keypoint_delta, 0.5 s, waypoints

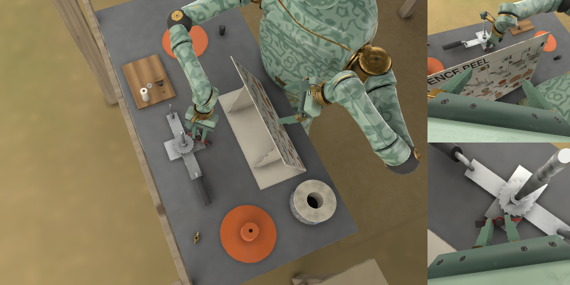R -31 1235 500, -12 94 -33, -94 0 33, 25. L 245 977 507, -62 77 16, 25 -1 97, 110. Base. Camera 1276, 2 93 36, 100 -2 0

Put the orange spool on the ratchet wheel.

R470397533496499498495497498 L431483403477518412564518480 B500500500
